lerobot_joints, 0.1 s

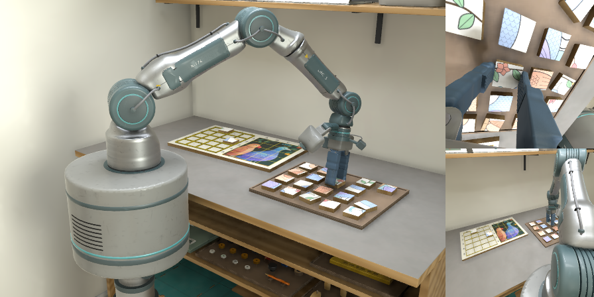R joints 41 55 79 -9 55 -117, 468 -428 35, -21 2 -98, -97 15 21, 46. Torso joints 211. Base. Camera -933 -968 652, 78 53 -33, 56 -83 0
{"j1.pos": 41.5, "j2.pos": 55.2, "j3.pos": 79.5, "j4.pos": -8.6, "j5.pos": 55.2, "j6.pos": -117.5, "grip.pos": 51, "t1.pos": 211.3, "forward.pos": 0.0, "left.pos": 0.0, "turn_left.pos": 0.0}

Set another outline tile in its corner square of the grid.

{"j1.pos": 40.3, "j2.pos": 53.1, "j3.pos": 80.5, "j4.pos": -8.2, "j5.pos": 56.5, "j6.pos": -116.6, "grip.pos": 44, "t1.pos": 211.3, "forward.pos": 0.2, "left.pos": 0.1, "turn_left.pos": 0.0}
